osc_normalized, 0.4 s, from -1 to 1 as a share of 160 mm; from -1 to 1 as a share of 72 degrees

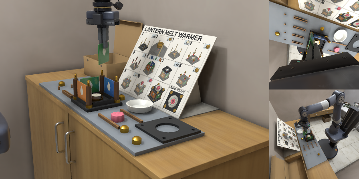R 539 8 218, 1 0 -100, 55 -84 1, 3. Base. Camera -37 -1075 414, 53 80 -29, 84 -55 1

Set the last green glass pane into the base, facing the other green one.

[-0.275, -0.461, -0.051, -0.004, -0.001, -0.388, 1.00, 0.000, 0.000, 0.000]
